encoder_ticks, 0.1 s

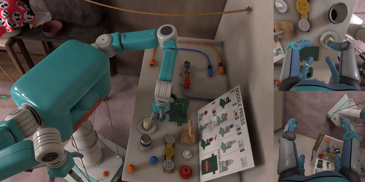R joints 127 92 -90 117 -53 102 142, 327 -329 376, 0 0 -100, 0 100 0, 126, tips 0 -73 123, 72 0 123, 0 72 123, -72 0 123. L joints 98 53 -87 107 -78 78 -36, 436 156 171, 0 0 -100, -30 -95 0, 53, tips 0 33 123, 33 0 123, 0 -33 123, -33 0 123. Torso joints 402. Base. Camera 659 -439 1147, -32 54 -78, 85 52 1
3491,3099,1026,3384,1440,3206,3667,126,0,-73,123,72,0,123,0,72,123,-72,0,123,3167,2653,1058,3262,1164,2941,1641,53,0,33,123,33,0,123,0,-33,123,-33,0,123,402,0,0,2048

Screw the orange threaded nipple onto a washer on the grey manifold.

3491,3099,1026,3385,1440,3206,3668,126,0,-73,123,72,0,123,0,72,123,-72,0,123,3191,2545,1062,3210,1169,2938,1817,53,0,34,123,33,0,123,0,-34,123,-34,0,123,402,0,0,2048
